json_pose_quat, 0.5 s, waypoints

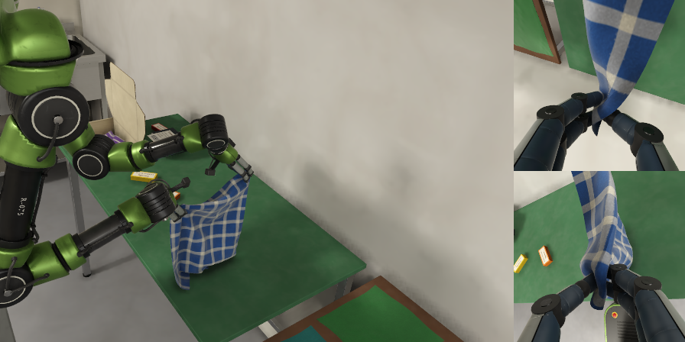R 406 -94 272, 56 28 -78, 2 -94 -33, 0, tips 0 -5 145, 12 4 147, -12 5 146. L 641 -85 315, 61 -21 -76, -2 96 -28, 0, tips 0 2 145, 12 -5 147, -12 -3 147. Base. Camera -82 -1055 1071, 53 67 -52, 81 -57 9
{"right": {"position": [0.406, -0.094, 0.272], "rotation": [0.163, -0.942, 0.040, -0.290], "gripper": 0.000, "thumb": [0.000, -0.005, 0.145], "index": [0.012, 0.004, 0.147], "middle": [-0.012, 0.005, 0.146]}, "left": {"position": [0.641, -0.085, 0.315], "rotation": [0.319, -0.054, 0.937, -0.130], "gripper": 0.000, "thumb": [0.000, 0.002, 0.145], "index": [0.012, -0.005, 0.147], "middle": [-0.012, -0.003, 0.147]}, "base": [0.000, 0.000, 0.000]}

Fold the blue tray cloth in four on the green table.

{"right": {"position": [0.405, -0.062, 0.245], "rotation": [0.153, -0.955, 0.031, -0.250], "thumb": [0.000, 0.023, 0.126], "index": [0.012, -0.020, 0.134], "middle": [-0.012, -0.017, 0.134]}, "left": {"position": [0.640, -0.049, 0.292], "rotation": [0.282, -0.055, 0.944, -0.160], "thumb": [0.000, -0.025, 0.126], "index": [0.012, 0.020, 0.134], "middle": [-0.012, 0.021, 0.133]}}
